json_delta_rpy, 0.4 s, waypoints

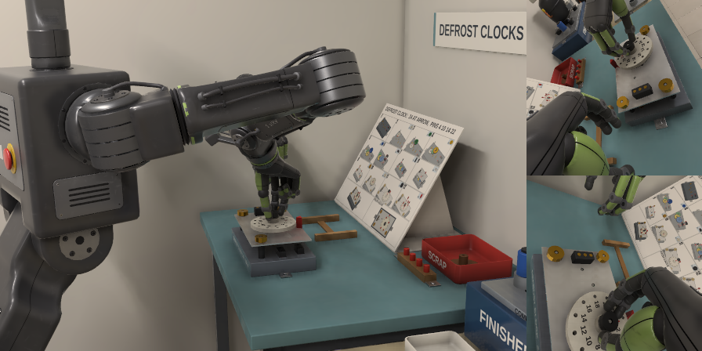R 457 2 106, 1 0 -100, 90 44 0, 22, tips 15 28 125, 24 65 126, 6 64 126, -10 41 66, -22 39 60. L 568 192 130, 1 0 -100, 9 100 0, 47, tips 15 -16 124, 23 -78 126, 6 -78 125, -10 -41 66, -22 -39 60. Base. Camera -305 -1091 514, 54 80 -24, 82 -57 -3

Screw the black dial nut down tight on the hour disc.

{"right": {"rotation": {"roll": 0.4, "pitch": -0.1, "yaw": -1.8}, "grip": 0.03, "thumb": {"thumb_x": 1.7, "thumb_y": 15.8, "thumb_z": -3.4}, "index": {"index_x": -0.7, "index_y": -8.5, "index_z": -1.6}, "middle": {"middle_x": 0.1, "middle_y": -8.0, "middle_z": -2.3}, "ring": {"ring_x": 0.0, "ring_y": 0.0, "ring_z": -1.0}, "little": {"little_x": 1.0, "little_y": 0.0, "little_z": -1.0}}, "left": {"position": {"x": 0.4, "y": 0.3, "z": -0.5}, "thumb": {"thumb_x": 0.1, "thumb_y": 0.0, "thumb_z": 0.0}, "index": {"index_x": 0.1, "index_y": -0.4, "index_z": 0.0}, "middle": {"middle_x": 0.0, "middle_y": -0.1, "middle_z": 0.0}, "ring": {"ring_x": -0.2, "ring_y": 0.0, "ring_z": -0.5}, "little": {"little_x": 0.2, "little_y": 0.0, "little_z": 0.1}}, "base": {"forward": -0.3, "left": -0.1, "turn_left": 0.0}}
